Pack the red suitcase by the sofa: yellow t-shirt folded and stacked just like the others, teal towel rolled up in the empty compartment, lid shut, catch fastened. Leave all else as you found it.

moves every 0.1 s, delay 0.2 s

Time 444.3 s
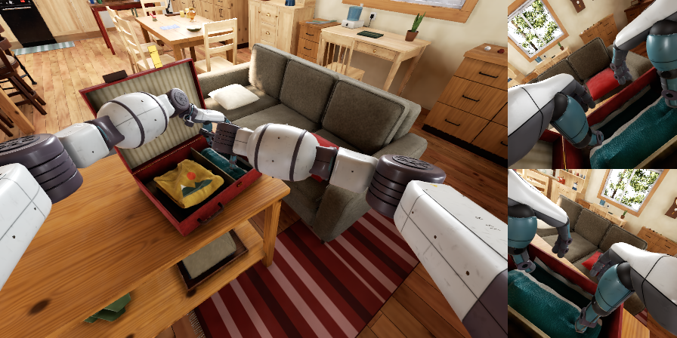C545 R493643422493597522554485583084t521490653i530595655m506593655e582586329 L469644445514599504421513440050t521477653i530408655m506407655e404571325 E500545

R502499503497501499500i500495500m500496500 L500500504t500497500
R503499503497501499500t500505502i500499500m500498500 L500500504499500501500t500500499m500501500
R504501502t500502500m500499500 L500501504499499501500t500494499i500505499m500502499
R503501502497500500500t500505500i500499500m500499500 L501501504499499502500t500498500i500501500m500501500
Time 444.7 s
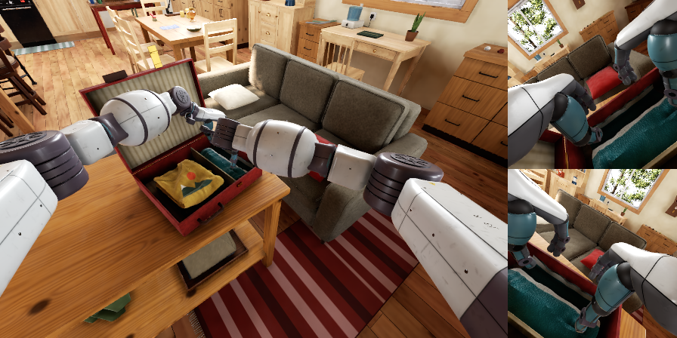C545 R494643423495598519555487583078t521490653i530589655m506588655e581585330 L469644446512599503421511440041t521473653i530412655m506412655e406570326 E500545

R503502502497501499500t500506500 L500502504t500497500i500502500m500502500
R503501502497501499500t500509500 L500503504499500501500t500501500i500498500m499500500
R503503501497501499500t500510500 L500503504499499501500t500501500
R503503502497501499500t500510500e498496502 L500504503499499502500m500499500
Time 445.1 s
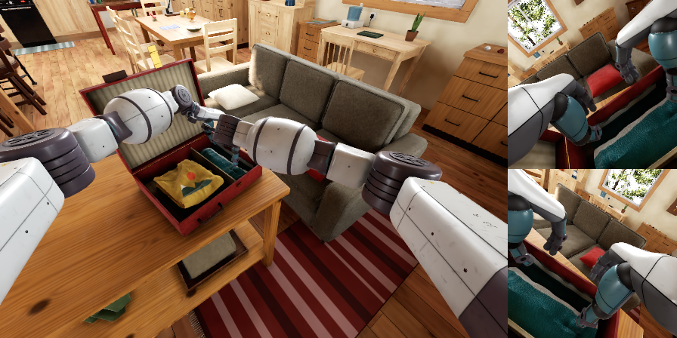C545 R495643423496599515556490582070t522497654i530587655m506587655e580585330 L469644448510599502421509439036t521470653i530415655m506413655e408570328 E500545

R503504502497501499500t500510500 L500503504
R503504501497500499500t500511500 L500504504499500501500
R503505501497500499500t500512500 L500504504499499501500
R503505501497501499500t500512500 L501505503499499502500
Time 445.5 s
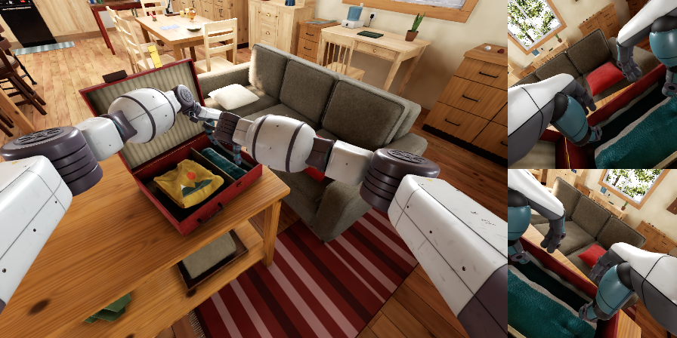C545 R496645424497599511557492582057t522509654i530587655m506587655e579583331 L468645449509600501422507438038t521471653i530413654m506413654e412570329 E500545

R503504501t500512500 L500504503
R503504500498501500500t500506500 L500504503
R502503500t500506500 L500503502500500501500
R501502500499500500500t500503499i500498500m500499500 L500502501
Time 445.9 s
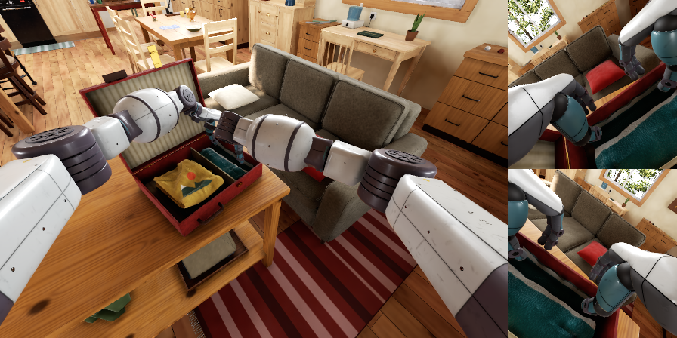C545 R498647424498600507557495582042t522524654i530587655m506587655e578584331 L468647450507600499422505437038t521471653i530413654m506413655e417570330 E500545

Rt500509498i500495499m500497499
R500500500t500501500i500499500m499500500
Rt499500500i500502500m500501500
hold
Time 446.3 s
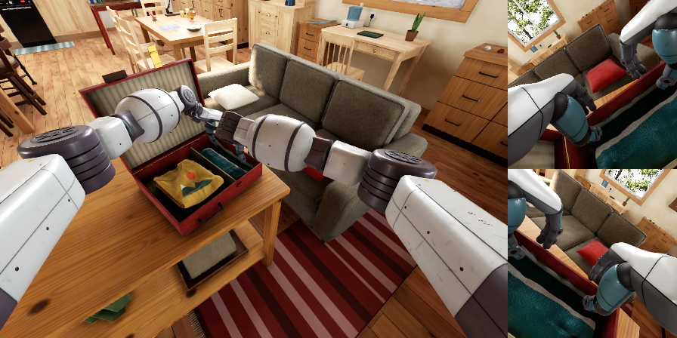C545 R498647424498600506557496582034t522530652i530584654m506585654e578584331 L468648451506600499422504437038t521471653i530413654m506413655e417570331 E500545

hold
R500502500 L500502500
R500504500 L500505500
R500508500 L500508500
R500509500 L500509500
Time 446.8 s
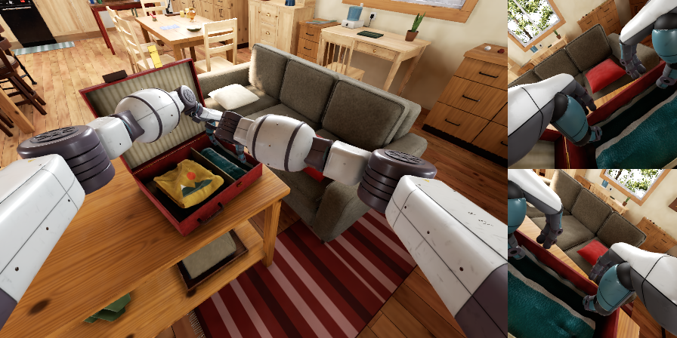C545 R498647424498600507557496582038t521529653i530587654m506587654e578584331 L468648451506600499422504437038t521471653i530413654m506413655e418571331 E500545

R501511500 L500511500
R501512500 L500513500
R500513500 L501513500
R500513500e496503500 L501512500
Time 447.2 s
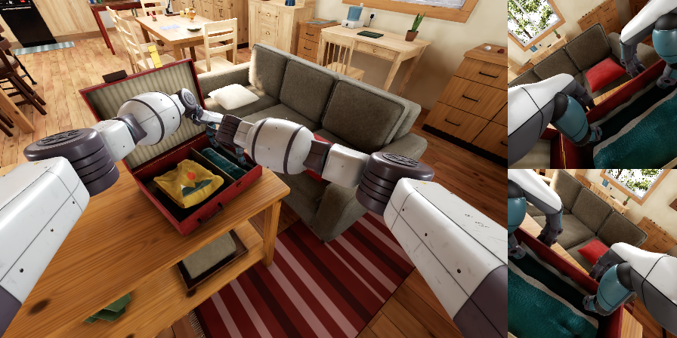C545 R498651424498600506557496582038t521528653i530587654m506587654e577586330 L468652451506600499422504437038t521471653i530413654m506413655e420573331 E500545

R500511500 L500510501
R500509500 L499510500
R500507500 L500507500
R500505500 L500505500
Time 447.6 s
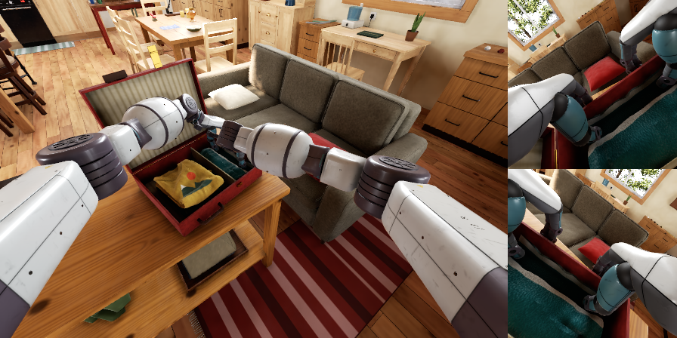C545 R498656424498600506557496582038t521528653i530587654m506587654e576588330 L468657451506600499422504437038t521471653i530413654m506413655e423575331 E500545

hold
L500501500
hold
hold
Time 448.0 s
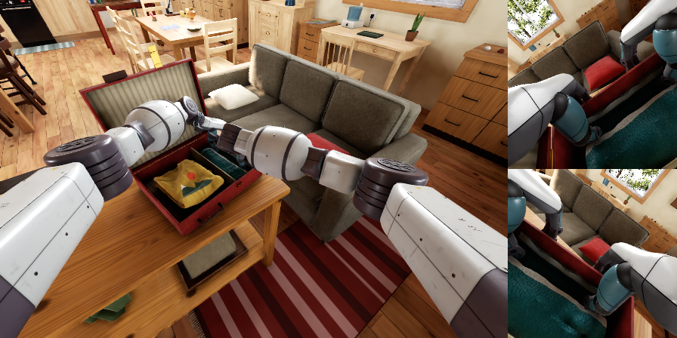C545 R498658424498600506557496582038t521528653i530587654m506587654e576588329 L468658451506600499422504437038t521471653i530413654m506413655e424576331 E500545

Rt500503500i500497500m500497500 Lt500497500i500503500m500504500
Rt500504500i500496500m500495500 Lt500496500i500504500m500505500
Ri500496500 Lt500496500i500504500m500505500
Rt500503500i500496500m500495500 Lt500496500i500504500m500505500
Rt500503500i500496500m500495500 Li500504500m500505500
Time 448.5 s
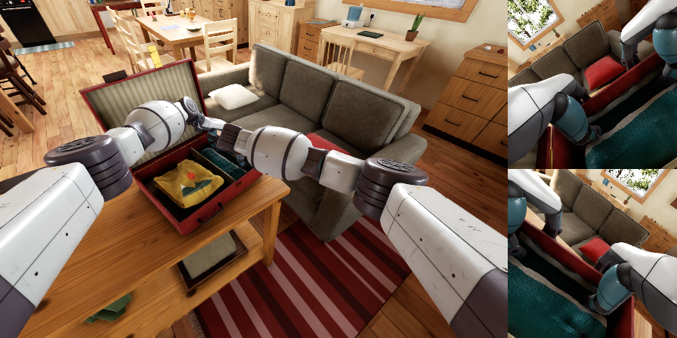C545 R498658424498600507557496582031t521532653i530584654m506583654e576588329 L468659451506600499422504437031t522468653i530417654m506417655e424576331 E500545

Rt500503500i500496500m500495500 Lt500497500i500504500m500505500
Rt500503500i500496500m500495500 Lt500497500i500504500m500505500
Rt500503500i500496500m500495500 Lt500497500i500499500m500505500
Rt500504500i500496500m500495500 Lt500496500m500501500
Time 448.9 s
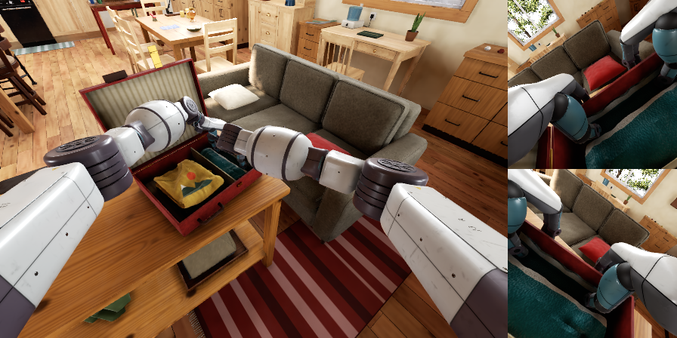C545 R498658424498600507557496582023t521535653i530579654m506577654e576588329 L469659451506600500422504437023t522464653i530420655m506423655e424576331 E500545

Ri500495500m500495500 L499501499499500500500t500496500
Rt500504500i500500501m500495500 Lt500496500
Rt500504500i500501500m499500500 L500500500t500496500
Rt500504500m500501499 Lt499496500
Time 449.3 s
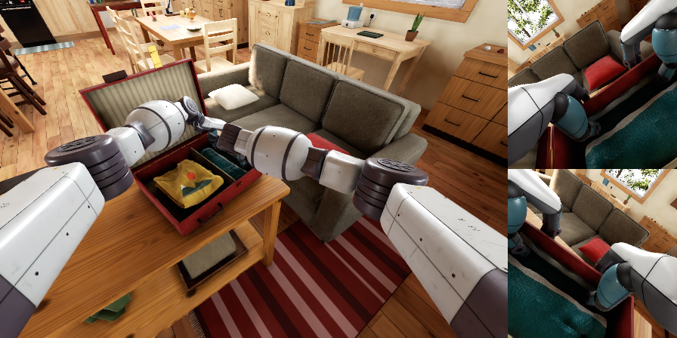C545 R498658424498600507557496582015t522539653i530576655m506572655e576588329 L468659451506600499422504437019t522460653i530418655m506423655e425576331 E500545

Rt500504500
Rt500504501 Lt500497500
Rt500504500 Lt500497500
Rt500504500 Lt500497500
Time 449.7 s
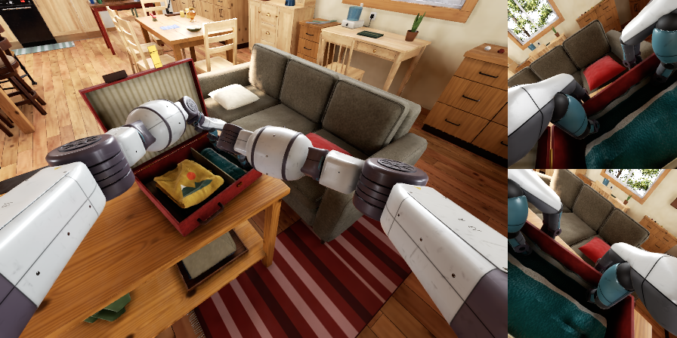C545 R498658424498600507557496582012t522544653i530577655m506574654e576588329 L468659451506600499422504437015t521456653i530418655m506423655e425576331 E500545

Rt500505500 Lt500497500
Rt500505500 Lt500497500
Rt500505500 Lt500497500
Rt500507499 Lt500497500
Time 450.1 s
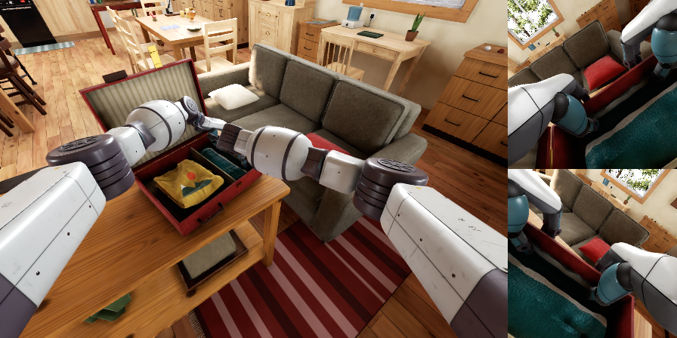C545 R498658424498600506557496582009t522546654i530578655m506574654e576588329 L468659451506600499422504437012t521453653i530418655m506423655e425576331 E500545

Rt500505499i500499500m499500500 Lt500497500
Rt500507498i500496499m500498500 Lt500497500
Lt500496500
Lt500496500
Rm500498499 Lt500497499i500502500m500502499
Lt500496499m500503499
